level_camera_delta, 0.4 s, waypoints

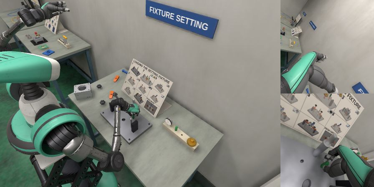R -49 899 737, 0 100 1, 88 -1 47, 7, tips 14 35 124, 24 57 125, 6 58 125, -10 43 56, -22 42 51. L -424 270 1007, 87 10 47, 47 4 -88, 96, tips 15 12 123, 21 -106 124, 4 -106 125, -13 -107 122, -28 -104 102. Base. Camera 963, 0 68 73, 100 0 0

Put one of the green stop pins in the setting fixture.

R500507500500500500493t502515495i498491497m500494497r500499500l500500500 L499499500 B500500501
